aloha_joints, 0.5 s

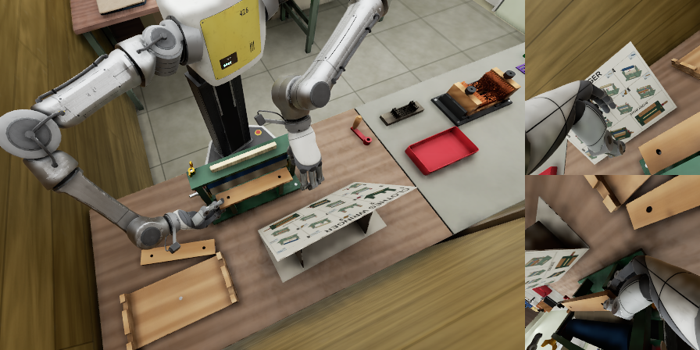R joints 63 94 -115 99 -1 54 -141, 464 -369 947, 6 100 7, 4 7 -100, 7, tips 16 37 134, 25 60 135, 7 60 135, -11 60 131. L joints 114 24 -97 88 -102 57 -102, 586 -152 1057, 0 1 -100, -95 31 0, 67, tips 12 -10 134, 25 -93 136, 7 -92 135, -12 -93 131. Torso joints 728. Base. Camera 775 -413 1687, -36 26 -90, 65 75 -5
[1.984, 0.422, -1.689, 1.530, -1.774, 0.993, -1.784, 0.64, 0.012, -0.010, 0.134, 0.025, -0.093, 0.136, 0.007, -0.092, 0.135, -0.012, -0.093, 0.131, 1.095, 1.640, -2.009, 1.730, -0.020, 0.939, -2.465, 0.06, 0.016, 0.037, 0.134, 0.025, 0.060, 0.135, 0.007, 0.060, 0.135, -0.011, 0.060, 0.131, 0.728, 0.000, 0.000, 0.000]

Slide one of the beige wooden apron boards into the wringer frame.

[1.984, 0.422, -1.689, 1.530, -1.774, 0.993, -1.784, 0.64, 0.012, -0.009, 0.134, 0.025, -0.093, 0.136, 0.007, -0.092, 0.135, -0.012, -0.093, 0.131, 1.069, 1.618, -2.005, 1.714, -0.001, 0.941, -2.488, 0.00, 0.020, 0.076, 0.114, 0.020, 0.036, 0.123, 0.005, 0.049, 0.129, -0.011, 0.056, 0.130, 0.728, 0.000, 0.000, 0.000]
